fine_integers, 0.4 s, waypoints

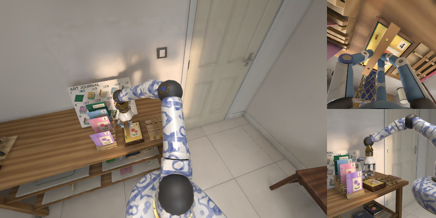R 570 -78 909, 0 -1 -100, -39 -92 1, 12, tips 0 -30 146, 6 2 147, -5 2 147. Base. Camera 3 98 1601, 55 -46 -70, -65 -76 0
57018,-7788,90918,30726,-6200,-51,1185,0,-3000,14628,615,196,14674,-505,167,14665,0,0,0

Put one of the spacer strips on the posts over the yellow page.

56936,-7277,90771,30889,-6243,100,1072,0,-2213,14401,-722,-398,13859,807,-440,13852,2,9,0
